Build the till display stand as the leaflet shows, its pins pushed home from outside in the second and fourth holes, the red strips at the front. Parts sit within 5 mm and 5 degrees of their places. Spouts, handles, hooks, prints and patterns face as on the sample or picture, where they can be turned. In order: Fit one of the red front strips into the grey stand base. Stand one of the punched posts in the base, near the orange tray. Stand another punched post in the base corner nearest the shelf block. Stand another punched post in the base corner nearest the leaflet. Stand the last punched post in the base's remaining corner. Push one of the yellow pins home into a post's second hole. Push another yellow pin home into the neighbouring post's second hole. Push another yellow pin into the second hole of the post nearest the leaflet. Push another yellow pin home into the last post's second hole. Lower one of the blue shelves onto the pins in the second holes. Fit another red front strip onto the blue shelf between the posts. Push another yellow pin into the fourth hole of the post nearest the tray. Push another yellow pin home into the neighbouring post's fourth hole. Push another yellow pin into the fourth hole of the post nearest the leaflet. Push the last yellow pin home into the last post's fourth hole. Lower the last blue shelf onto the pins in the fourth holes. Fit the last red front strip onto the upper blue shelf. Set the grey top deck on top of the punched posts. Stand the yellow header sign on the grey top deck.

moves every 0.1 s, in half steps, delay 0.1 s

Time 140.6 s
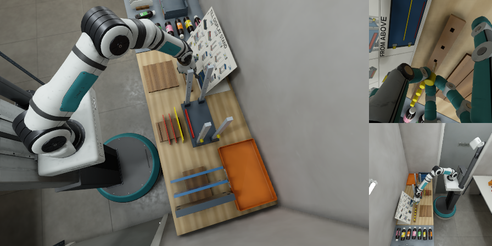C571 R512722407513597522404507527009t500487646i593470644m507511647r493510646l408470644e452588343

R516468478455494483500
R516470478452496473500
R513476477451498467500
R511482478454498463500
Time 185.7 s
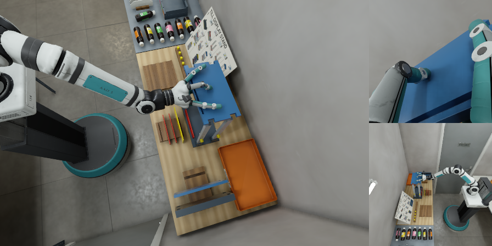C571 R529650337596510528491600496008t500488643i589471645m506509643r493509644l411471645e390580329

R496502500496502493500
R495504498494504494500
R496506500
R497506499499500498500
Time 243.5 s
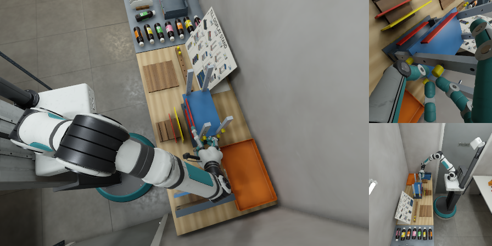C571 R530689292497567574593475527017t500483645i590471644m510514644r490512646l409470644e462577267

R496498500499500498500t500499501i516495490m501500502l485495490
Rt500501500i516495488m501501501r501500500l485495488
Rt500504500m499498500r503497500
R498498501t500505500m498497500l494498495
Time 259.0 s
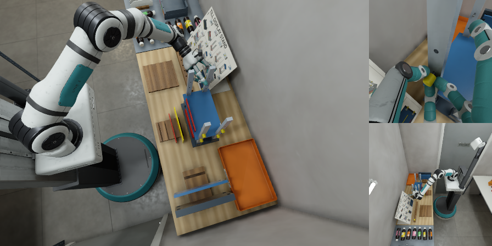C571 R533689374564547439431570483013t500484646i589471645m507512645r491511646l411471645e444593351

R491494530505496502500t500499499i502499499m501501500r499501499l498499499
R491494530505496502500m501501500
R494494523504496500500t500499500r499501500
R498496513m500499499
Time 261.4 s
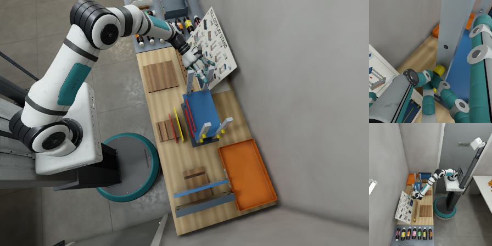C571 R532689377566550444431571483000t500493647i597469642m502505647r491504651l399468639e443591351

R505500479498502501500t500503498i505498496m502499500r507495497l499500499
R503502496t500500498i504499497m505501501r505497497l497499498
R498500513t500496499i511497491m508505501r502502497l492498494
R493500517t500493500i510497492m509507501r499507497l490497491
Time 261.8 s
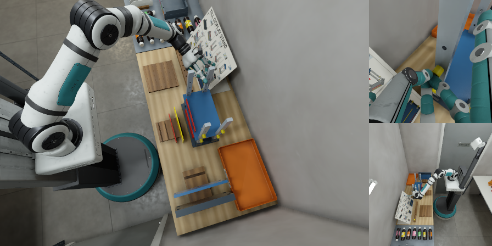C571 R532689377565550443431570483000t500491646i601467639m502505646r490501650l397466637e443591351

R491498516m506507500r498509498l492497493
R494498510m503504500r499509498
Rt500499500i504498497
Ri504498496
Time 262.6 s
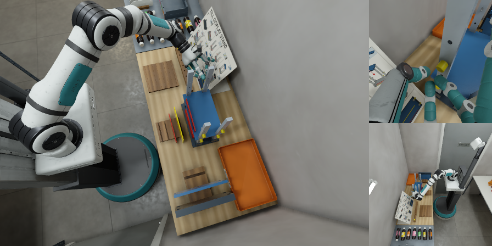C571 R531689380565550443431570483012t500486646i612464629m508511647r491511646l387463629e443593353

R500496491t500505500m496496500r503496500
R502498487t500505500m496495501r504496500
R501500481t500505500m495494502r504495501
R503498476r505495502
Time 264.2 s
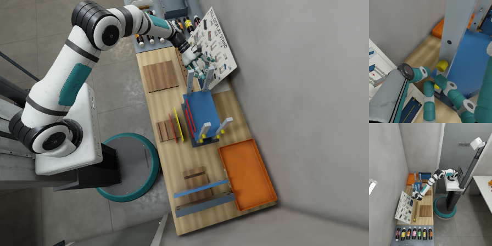C571 R531689380565550443431570483012t500487647i613463629m509511647r490510646l388463629e443593352

R496498500t500498500m501502500r500503500
R488502516504500503500t500494500m503505500r498505500
R476510536509498504500t500492500m504507500r496507500
R467520556515496508500m503505500
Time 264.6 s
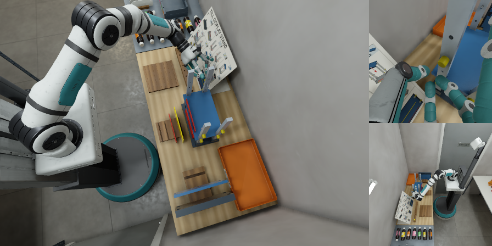C571 R530690383564552444430570484018t500483647i613463629m511513646r490513646l388463629e442593353

R465532566521496514500t500497500
R472548558525498521500
R479562541527502524500m500501500
R479566536529504525500
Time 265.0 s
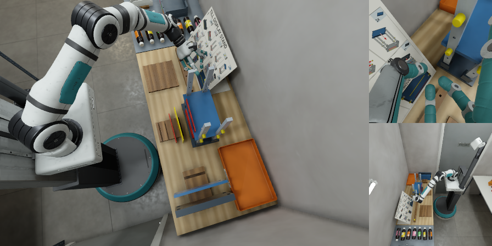C571 R523701397556569455421561495027t500478647i613463629m513517647r487517646l388463629e441597356

R473568542529504525500r501500500
R463562554531504524500
R459558563531502524500
R459548572534502520500
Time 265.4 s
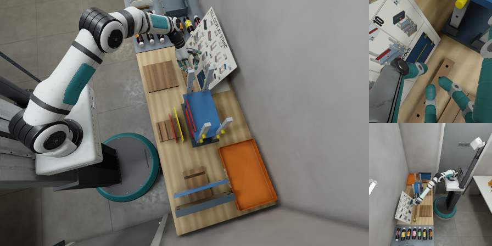C571 R516714408543585469412548508027t500478647i613463629m513517647r487518646l388463629e442602358

R461544575535502518500
R464536581535502518500
R467532582536504517500
R470522584537504514500
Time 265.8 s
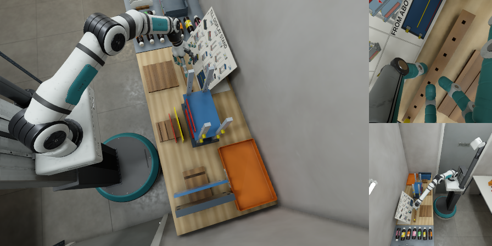C571 R508724426530595490407532520027t500478647i613463629m513517647r488517646l388463629e442608360

R473514585536504512500
R475506584536504512500
R476502583538506511500
R477500580538508511500
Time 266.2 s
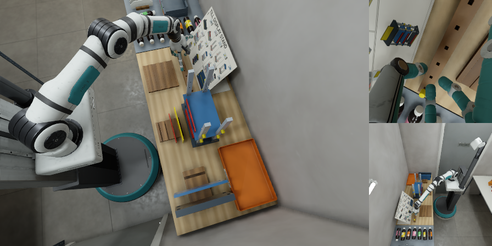C571 R502728445521597515406516530027t500478647i613463629m513517647r488517646l388463629e441614362

R474500575535508511500
R475514559530508509500
R480524543522506507500
R488520520513504502500
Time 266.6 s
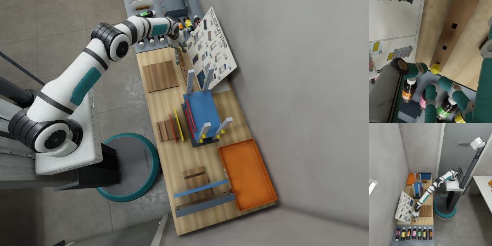C571 R497730461516592536407502538027t500478647i613463629m513517647r488517646l388463629e441620363

hold
hold
hold
R498498496
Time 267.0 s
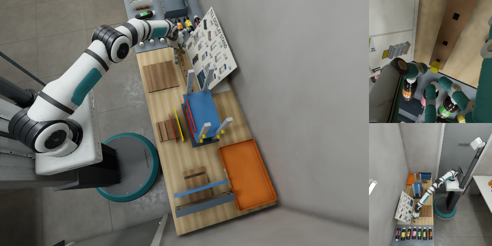C571 R497732463516591539408500539027t500478647i613463629m513517647r488517646l388463629e440622364

hold
R496498497
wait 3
R498504496500498500500
R500514496
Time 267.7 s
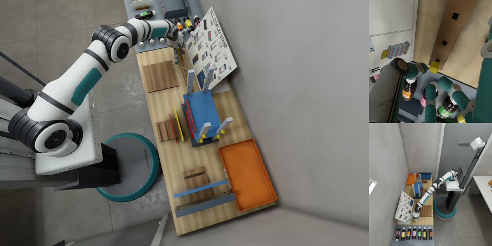C571 R496732463516591539408500539027t500478647i613463629m513517647r488517646l388463629e440622364

R501524497
R501528497t500502500m499499500r500499500
R498520496t500505500m497496500r502496500
R498508496
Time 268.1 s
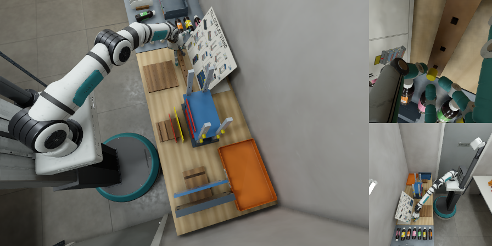C571 R497737463516591539408500538027t500479647i613463629m513517647r488517646l388463629e441627364

Rt500505500m497496500r503496500
R498498496t500505500m497496500r503496500
Rt500505500m497496500r503496500
Rm497495500r503496500
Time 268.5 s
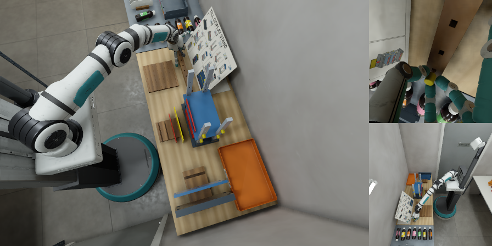C571 R497739463516591539408500538016t500485647i613463629m509513647r490513647l388463629e441629364

R498494496t500506497m497495497r503496497l501500501
R498488496t500516489i497501503m491488490r509488490l503501503
R499470498t500525481i494502505m486482484r514482484l505502505
R499454498t500526480i493502506m486480483r514481484l506502505
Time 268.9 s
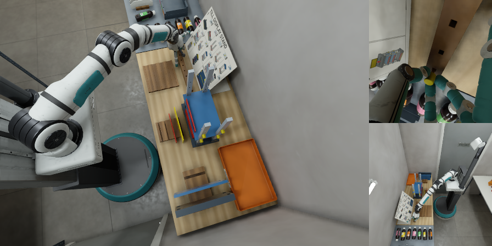C571 R497738463516591539408500538011t500487647i612464630m508511647r492511646l388464630e441628364

R498458496i494502505m486481484l506502505
R498472496i494502505l506502505
R498486496t500524482i494502505l506502505
Ri494502504r513480484l506502504
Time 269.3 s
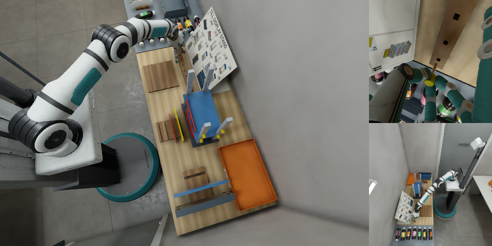C571 R497731463516591539408500538010t500488645i605466636m508511646r492511646l395466636e440621363

Ri497501502l506502504
Rl505502503
R499494494497500499500i497501502l506502503
R501480472489500497500
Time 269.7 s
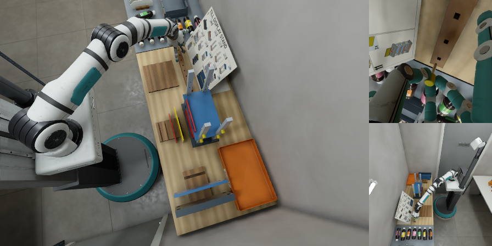C571 R497730463516591539408500538010t500488645i599468640m507511646r492511646l402468641e440621363

R505462445478498493500l505501503
R507446417465498489500l505501502
R509442398455498488500
R508440389451498485500
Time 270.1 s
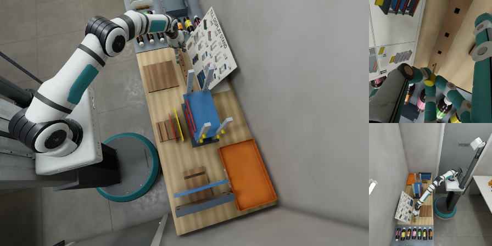C571 R498724452520595525407510536010t500488645i597469642m507511646r492511646l408470644e440610362

R506442385451500481500
R506442385450500479500
R505442386450500479500
R504444384452500478500
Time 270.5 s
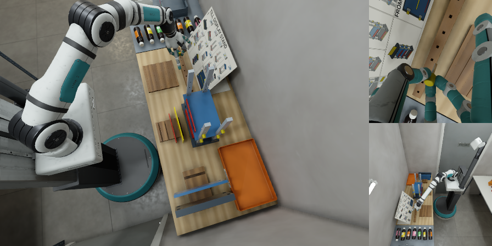C571 R500712427532594492410533528010t500488645i596469642m507511646r492511646l411471645e436596359

R503446383453500475500
R501446384453500475500
R501446384453500475500
R502446385452500474500m487480483r512480484
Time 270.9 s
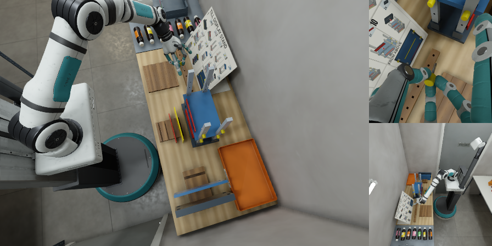C571 R502700402547580462417555512010t500488645i596469642m507511646r492511646l411471645e432587356

R505450391451498472500
R514458411457496475500
R520468435467496481500
R514480463481498490500
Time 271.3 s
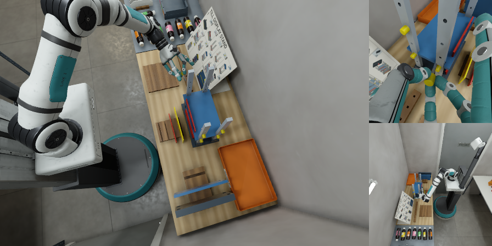C571 R504689380561553441429570490010t500488646i596469642m507511646r492511646l411471645e431582354

hold
hold
hold
R497500495
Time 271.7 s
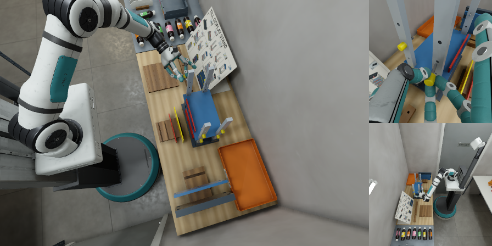C571 R506686375563545437432572483010t500488646i596469642m507511646r492511646l411471645e431583354

R498500492499500498500
R501498488
R501498486
R503500485500500500500
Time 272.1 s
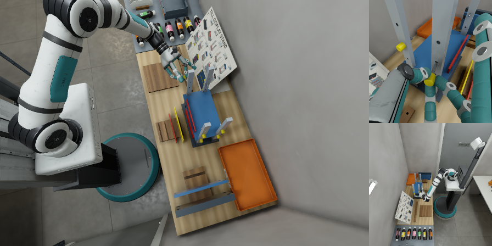C571 R506686374564544437433572483010t500488646i596469642m507511646r492511646l411471645e432583354

R503500485
R506502490
R509502495
R510506497
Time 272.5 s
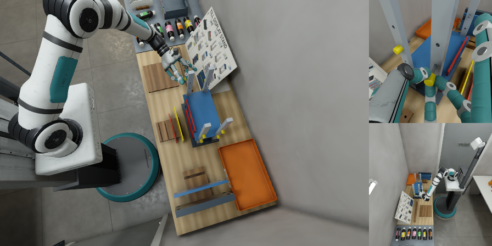C571 R507687372564544437433572483010t500488646i596469642m507510646r492511646l411471645e432582353

R512508496
R512508496
R512510493m488481485
R510508488
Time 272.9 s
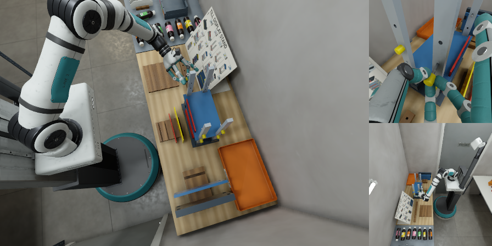C571 R509688373564544437433572483010t500487646i596469642m507510645r492511646l411471645e434585354

R507506487
Rm489482487
R502502492
hold
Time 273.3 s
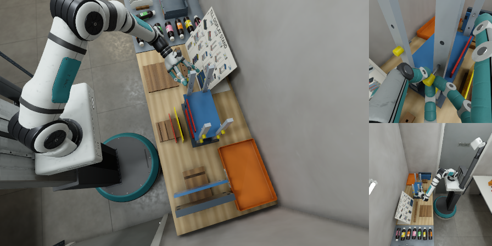C571 R510689372564544437433572482010t500487646i596469642m507510644r492511646l411471645e435585353

hold
R502502490
R501500486
R501500481502500504500m490483488r512480484
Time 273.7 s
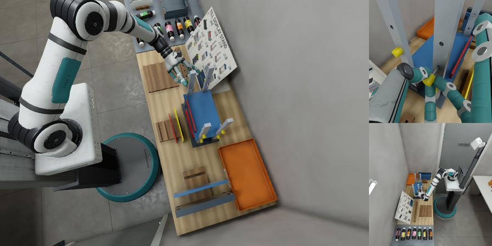C571 R511689371564544437433572482010t500487646i596469642m507510644r492511646l411471645e435584353

R502500474
R503500471502500504500
R502500474504500503500t500520487m493487492r510484489
Rt500507496m498495497r503494496
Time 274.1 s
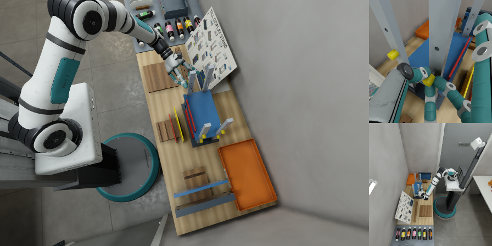C571 R511689368563546438432571483010t500487646i596469642m506510644r492511646l411471645e435582351

R498500492t500499500m501500500r500501500
R498500501501500502500
R497498511501498502500t500500499m501501500r500501500
R495498521503496501500t500500499
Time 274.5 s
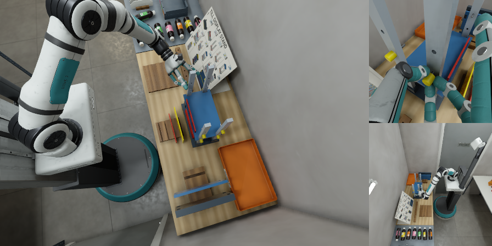C571 R511689367563547438431571484013t500484647i596469642m507510645r491512646l411471645e435582350

R493496529504496500500t500499500i501500499m501501500r499501500l498500499
R493496529504496500500t500499499m500501499r499501499
R495496525504496500500t500499500
R498498513503498501500i502499499l498499499
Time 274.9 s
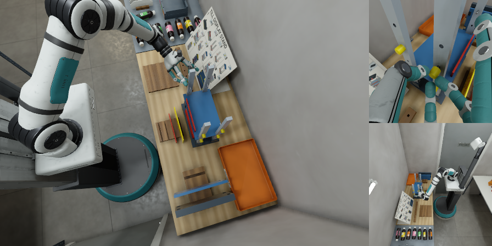C571 R510689373564549441431571483016t500484646i597469642m509513645r490513646l410471644e433582352

Ri507498496m501501501r499501501l491497495
Rt500499501i510497492m502501502l488496493
Rt500500501i513496489m502502502l480494486
Rt500504500m500499501r502497500l485495489
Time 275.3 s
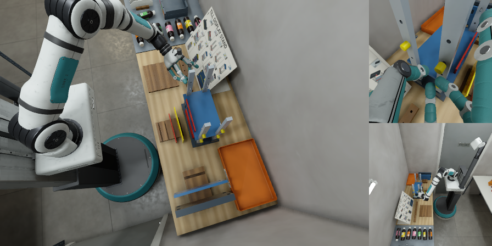C571 R510689375565549442431571483018t500483646i603467638m509513645r489514646l402468640e433582352

Rt500505500m498497501r503496500
Rt500505500
Rt500505500m497496500r503496500
Rt500505500m497495500r503496500
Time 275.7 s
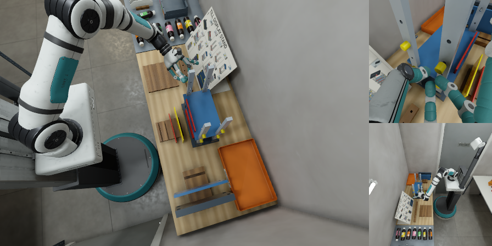C571 R510689375565549442431571483011t500488647i612464629m508512647r492511647l388464630e433582352

Rt500505500m497495500r503496500
Rt500505500m496495500r504496500
Rt500504500m495494502r505495502
Rt500503498m494494499r505495500
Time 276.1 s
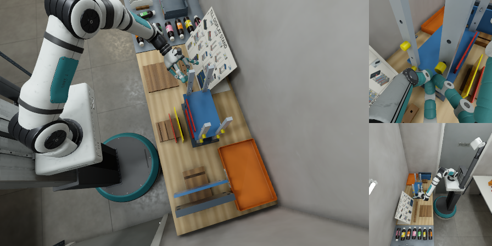C571 R510689375565549442431571483002t500493647i612464629m507508648r493507648l388464630e433582352

R499498494t500513493i497501503m490488491r509489491l503501503
R501498488t500522485i495501504m484480483r515482483l506502505
R501498481t500517489i494502505m487485487r512487487l506502505
R503498476t500508495i494502505m491491493r509492493l506502505
